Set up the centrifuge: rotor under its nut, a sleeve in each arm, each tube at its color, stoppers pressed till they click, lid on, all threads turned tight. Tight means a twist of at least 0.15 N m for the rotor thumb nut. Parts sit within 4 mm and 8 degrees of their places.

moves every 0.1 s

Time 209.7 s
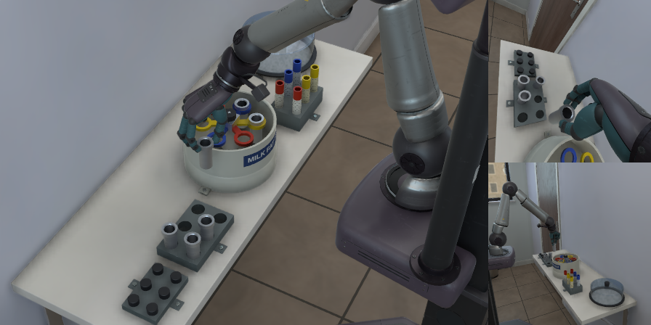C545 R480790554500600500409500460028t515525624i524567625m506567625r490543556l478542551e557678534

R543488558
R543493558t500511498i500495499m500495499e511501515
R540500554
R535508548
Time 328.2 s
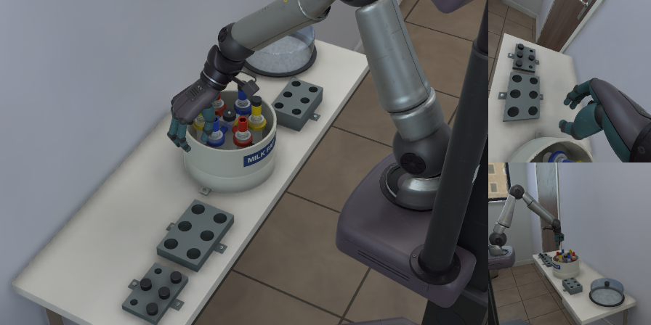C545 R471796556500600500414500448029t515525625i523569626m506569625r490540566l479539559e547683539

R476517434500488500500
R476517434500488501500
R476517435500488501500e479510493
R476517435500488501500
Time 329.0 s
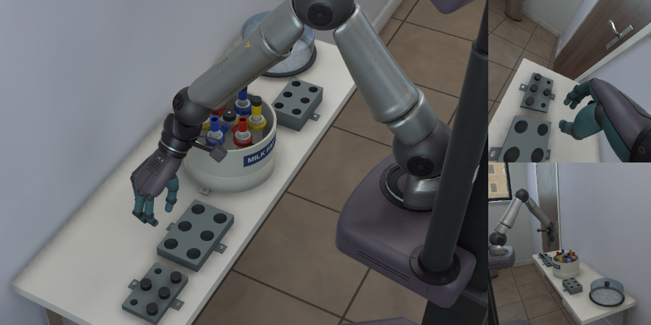C545 R455808515499600500431499428029t515525625i523569626m506569625r490540566l479539559e532690532

R479533442500488501500
R481538448500489501500e462532492
R485542459500490500500e463534497
R490542471500491500500
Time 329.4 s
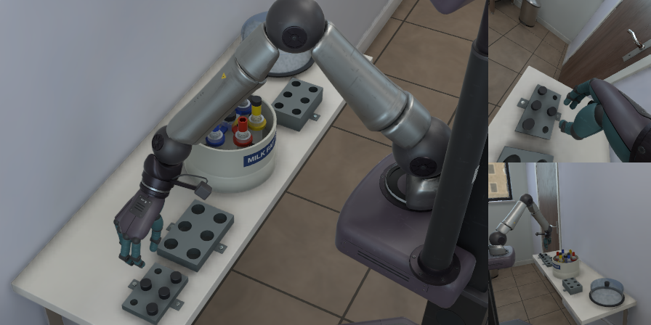C545 R449820499499600500440499420029t515525625i523569626m506569625r490540566l479539559e521699528

R495535483
R498525492500495501500
R500514497
hold
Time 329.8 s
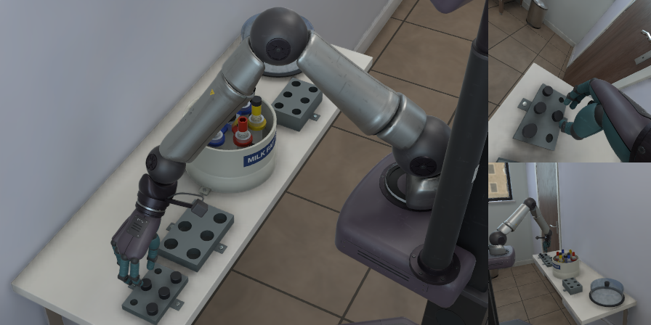C545 R448828496499600500444499417029t515525625i523569626m506569625r490540566l479539559e514706529

hold
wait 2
R501504500
R501508500
R501514500
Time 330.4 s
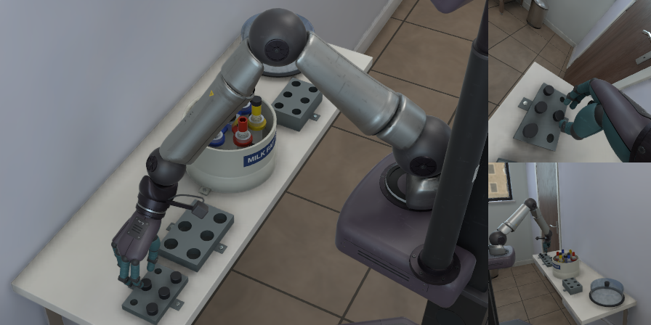C545 R448829496499600500445499417029t515525625i523569626m506569625r490540566l479539559e514708530

R502517500
R502515500
R502512500t500506500i500494500m500496501
R501508501
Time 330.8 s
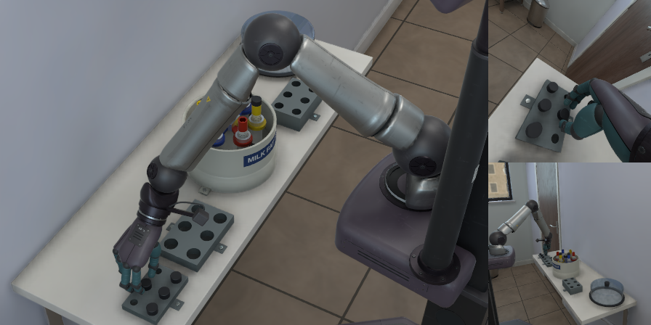C545 R448834496499600500445499417027t515526625i523567626m506568625r490540566l479539559e511711531

R501506501t500506500i500494500m500495500
Rt500501500i500494500m500494500
Ri500499500m500494500
Rm500494499
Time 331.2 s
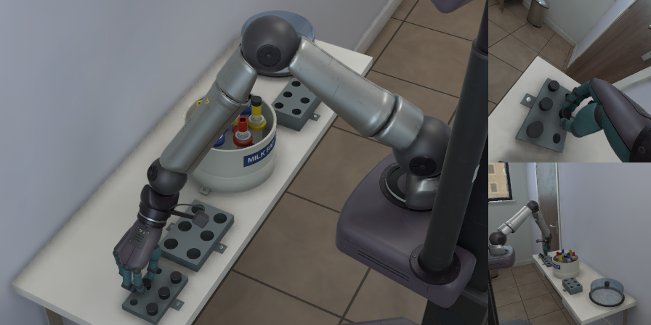C545 R448836496498600500445499417019t515528625i524562626m506561626r490540566l479539559e511712532

Rt501508498i500496498m500498498
Rt501515496i499492498m500496498r500500498l500500498
Rt502520494i499490497m499494497r500500497l501500497
R502499500t502517495i499491498r500500497
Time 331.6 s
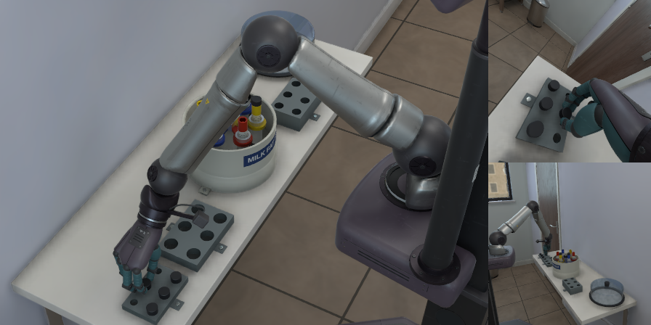C545 R448836496499600500445499417016t515530624i524561626m506561625r490540564l479539558e511712532

R502492500t502518495i498490497m499492497r500500497l501501497
R502481501r500500497
R503463504500502500500t502518494r500500497l500500498
R507448509500505500500r500500497l500500498e528464491
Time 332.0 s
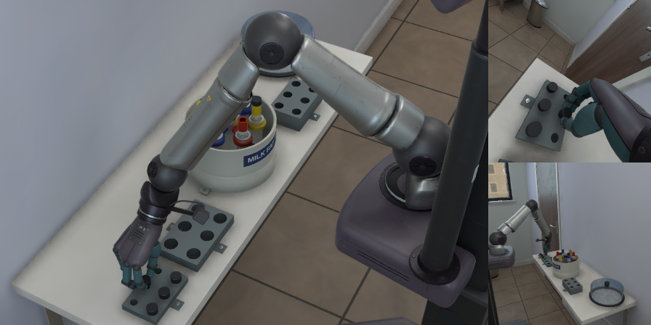C545 R448832496499600500444499417016t515530624i524561626m506561625r490540561l479540555e513709530

R514446521499507500500
R523452535499508499500m500492496r500501497l500501498
R530463548500508499500
R534470556500508499500
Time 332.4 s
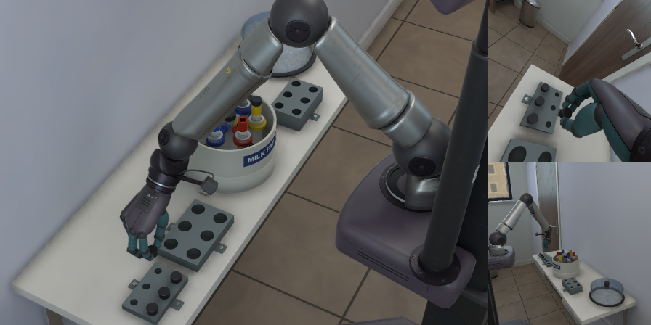C545 R453816505499600499438499422016t515531624i524561626m506561625r490541557l479541552e524697531

R537474559500508500500r499501499l500501499
R538475561500508500500e538476518
R538475561500508500500
R538476561500508500500i498489496m500493497r500502499
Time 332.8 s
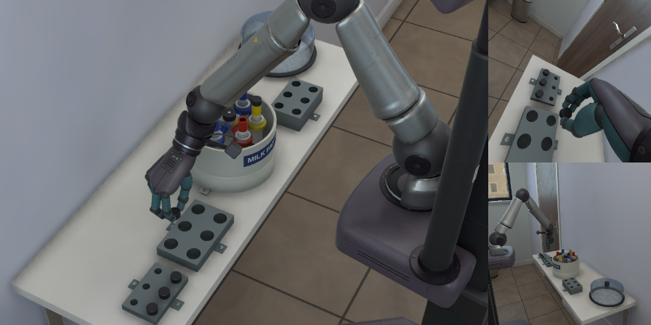C545 R464808523499600500431499427016t515531624i524561626m506561625r490542557l478542551e536688536

R538476561500509499500
R538476561500509499500
R538476561500508499500
R539476561500508500500
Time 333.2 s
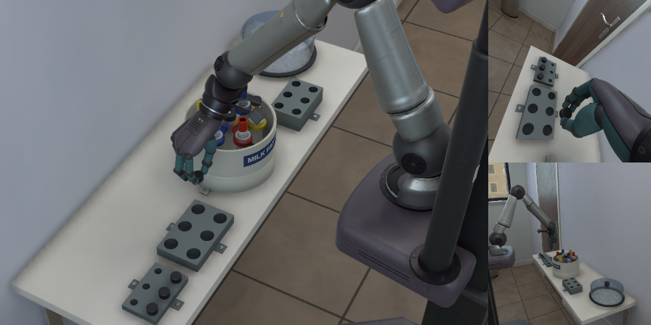C545 R476801543499600500425499434016t514530624i524561626m506561625r490543556l478542551e547683538

R538476562500508500500
R539476562500508500500
R538476561500508500500
R537477559500508500500e519496507
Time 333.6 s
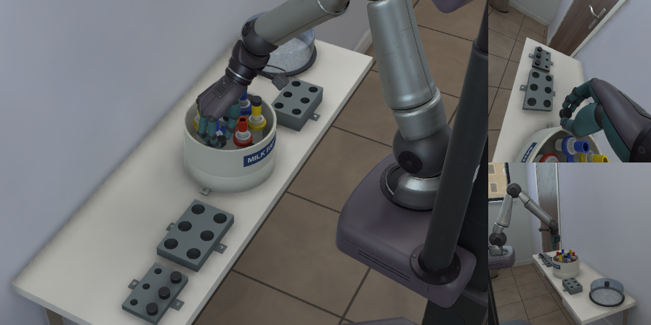C545 R487794562499600500419499441016t514530624i524561626m506561625r490543556l478542551e554680539

R534483554500508499500e514498510
R529491546500507499500
R521501532
R512508519500503500500
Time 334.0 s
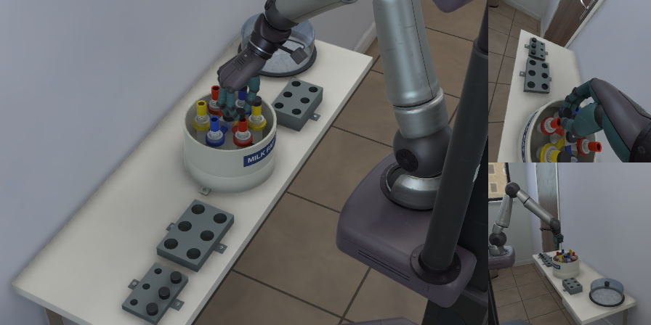C545 R497790577499600499415499447016t514530624i524561626m506561625r490543556l478542551e558680543

R506508508
hold
hold
hold
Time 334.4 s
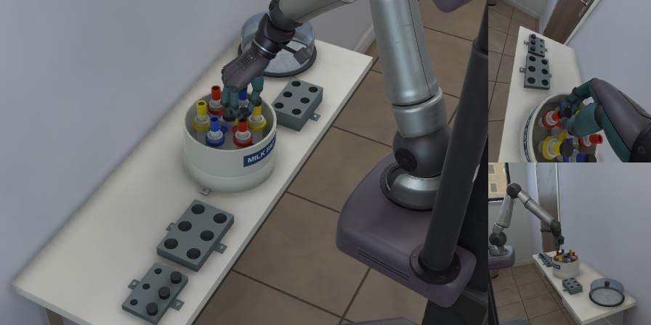C545 R498792579499600499414499449016t514530624i524561626m506561625r490543556l478542551e557681544

hold
R499501499
R498502499501500500500
R498503499
R499503499
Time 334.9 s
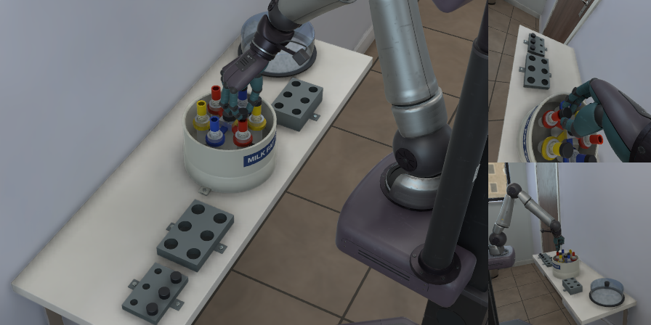C545 R497792579499600500414499449016t514530624i524561626m506561625r490543556l478542551e557681544

R500504499
R501506500
R501508500
R501509500
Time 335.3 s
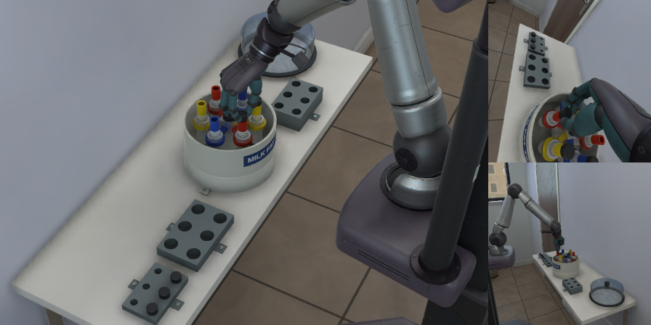C545 R497794579499600500414499449016t514530624i524561626m506561625r490543556l478542551e556681545

R501507500
hold
Rt504518494
hold
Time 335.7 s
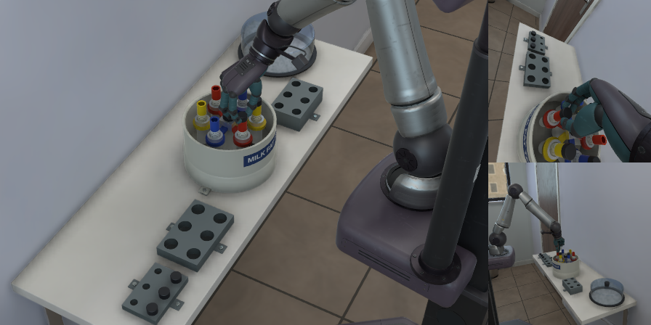C545 R497795579499600500414499449015t514530624i524560625m506560625r490543556l478542551e555682546

hold
Rt501509498i499495498m500497499
R501501499t499500500i500499500m500500501
R501500499t500498500i500502500m500502500
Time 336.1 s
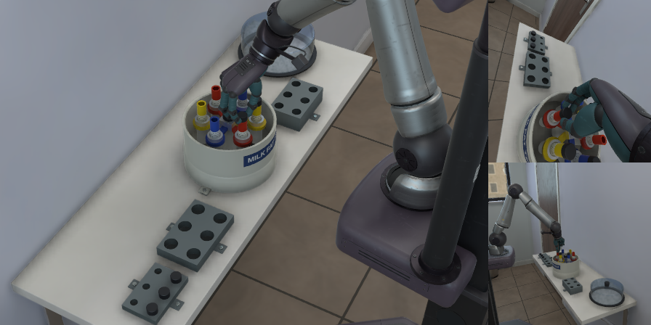C545 R497795579499600500414499449018t514529624i524561626m506561625r490543556l478542551e555682546

R501497499t500496500i500504500m500504500
R502489500t500495500i500508500m500507500r500499502l500499501
R500482499499500500500m500506500r500498505l500499504
R494481495t501499500i500503500r500499504l500499503
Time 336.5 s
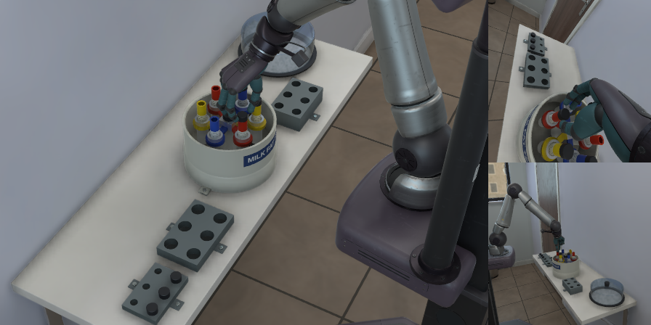C545 R497792579499600500414499449030t514524624i524569626m506568625r490542559l478541554e556681545

R488486492t501501500r500497504l501499505
R486497491r500498504
R489507493l501499504
R494518495r500500502
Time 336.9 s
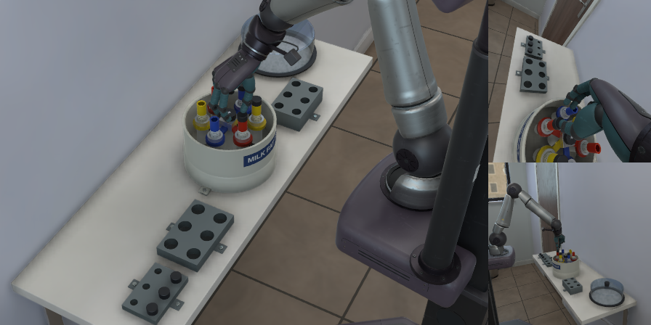C545 R493792577499600499414499449029t515525624i524568625m506568625r490540564l479539558e556681543

R498524498r500500502
R501522499l500500501
R501522499
Rt498500501r500501501
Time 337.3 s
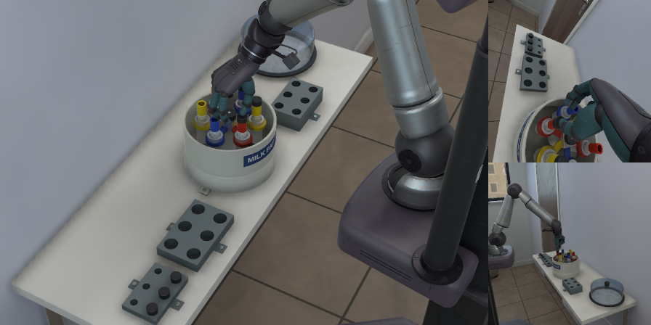C545 R493793577500600501414501449028t517526623i524568625m506568625r490540565l479539560e554681544

Rt497499502
hold
R498501501500500500500t497497502i500502500m500502500
Rt497496502
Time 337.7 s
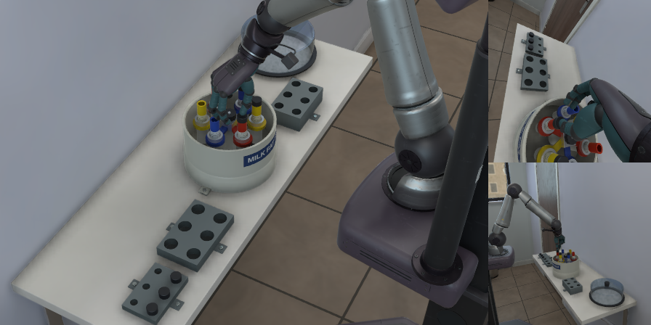C545 R492792577502600502414503449030t516525624i524569625m506570625r490540566l479539560e554681543

Rt497496502
hold
hold
Rt497499500
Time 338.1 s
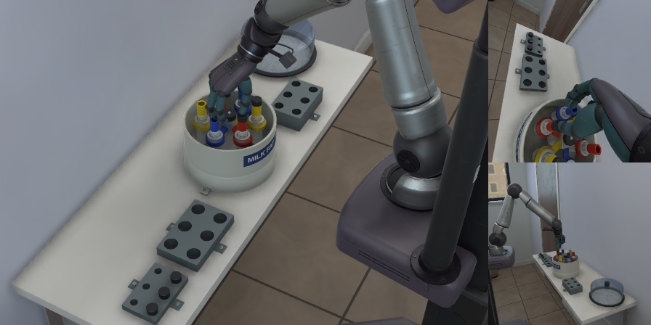C545 R492792577502600502414502449034t516522625i524570626m506570625r490540566l479539560e554681543

R502502501t497501500i500499500m500499500
R502496500499499501500t497502500
R501489497499497501500t497502499m500499500
R495485484499494501500t497502499
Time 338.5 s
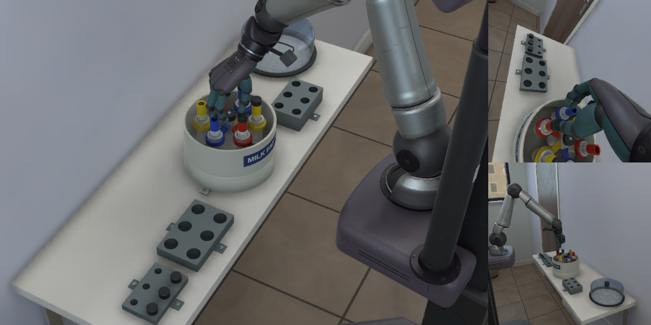C545 R492791577501600501415501448031t513524625i524569625m506569625r490540566l479539560e555681543

R489486468500490501500t500501499
R482496451500486501500t502501500
R477507441500483500500
R475516436500482500500t502500500
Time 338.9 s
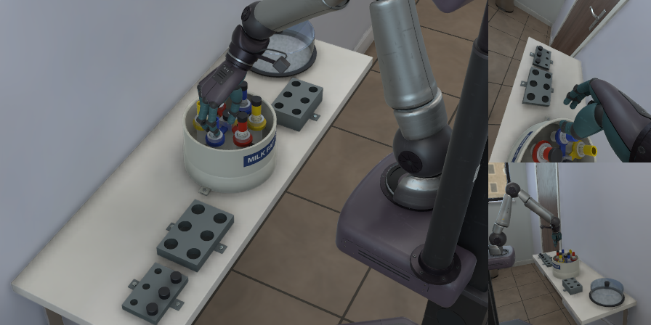C545 R486790562501600501423501436030t514525625i524569625m506569625r490540566l479539560e555680539

R474522435500482500500
R475525434500481501500
R475526434499481501500
R475527435499481501500e470513501
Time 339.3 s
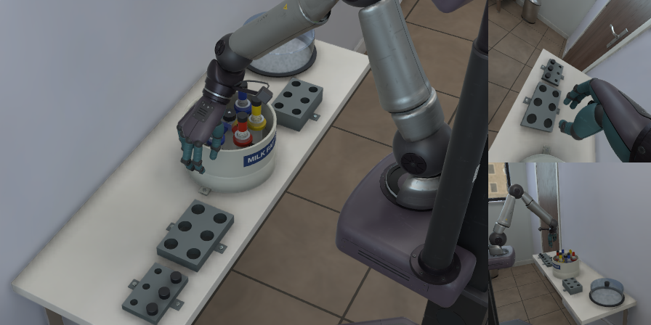C545 R477797542500600501438501422030t515525624i524569625m506569625r490540566l479539560e548682537

R475527435499482501500e468516500
R475527435500482501500e465518498
R475527435500482501500
R475526435500481501500
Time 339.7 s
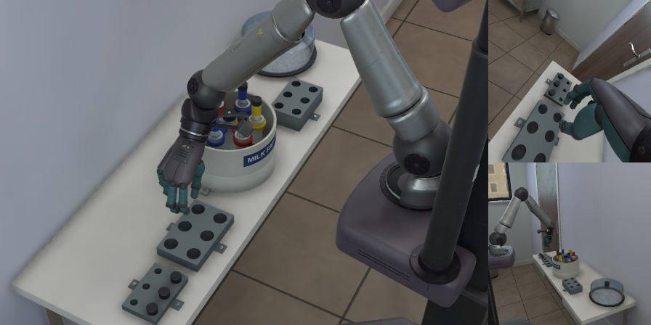C545 R469806522500600501455501411030t515525624i524569625m506569625r490540566l479539560e537687537

R475527435499481501500
R475527436499481501500
R475527436499481501500
R475528437499482501500e460534480
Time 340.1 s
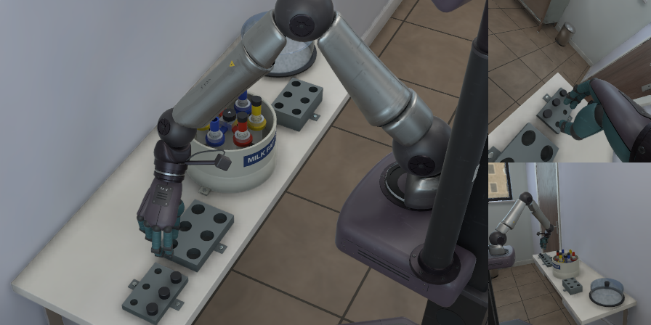C545 R461815501499600500474500403030t515525624i524569625m506569625r490540566l479539560e525696532

R476530438499482501500e461537478
R479530445500484501500e465538479
R483529454500486501500
R488524468500489501500
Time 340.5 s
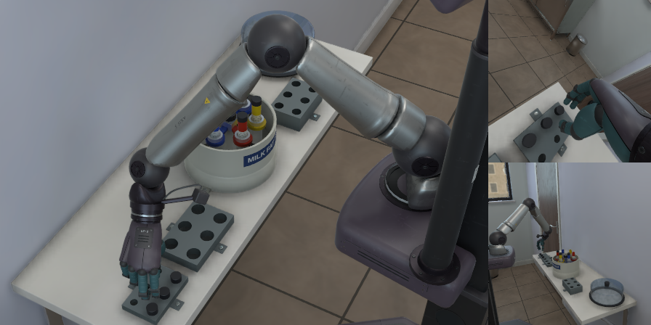C545 R454824484499600500491500400030t515525624i524569625m506569625r490540566l479539560e513707525

R493519480
R497511490500496500500
R500506496500498500500
hold
